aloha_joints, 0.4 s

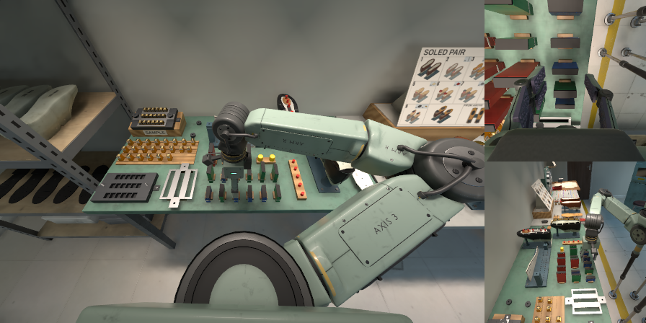R joints 68 103 -76 141 -71 88 -17, 517 30 84, 0 0 -100, -100 -3 0, 63. Torso joints 619. Base. Head 1 50. Camera 233 2 544, 64 1 -77, 2 -100 0
[1.183, 1.804, -1.324, 2.461, -1.231, 1.537, -0.296, 0.53, 0.619, 0.000, 0.000, 0.000, 0.020, 0.878]

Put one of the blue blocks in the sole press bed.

[1.181, 1.798, -1.343, 2.469, -1.251, 1.527, -0.291, 0.53, 0.619, 0.000, 0.000, 0.000, 0.021, 0.878]
